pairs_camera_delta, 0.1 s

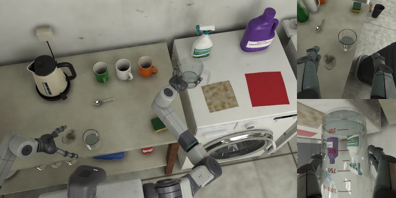R 204 -127 1743, 55 -49 67, -81 -50 29, 108, tips 0 -63 147, 12 61 148, -12 62 147. L -364 196 1586, 62 1 79, 47 79 -38, 126, tips 0 75 146, 12 -74 147, -12 -74 147. Camera 1663, 1 -44 -90

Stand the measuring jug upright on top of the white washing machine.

R: position x=+36 y=-28 z=+12 rotation rx=+0.1 ry=+1.7 rz=+7.0 grip=-15 thumb thumb_x=+0 thumb_y=+37 thumb_z=+0 index index_x=+0 index_y=-30 index_z=+1 middle middle_x=+0 middle_y=-31 middle_z=+3 | L: position x=+0 y=+0 z=+0 thumb thumb_x=+0 thumb_y=+1 thumb_z=+0 index index_x=+0 index_y=+1 index_z=+0 middle middle_x=+0 middle_y=+1 middle_z=+0
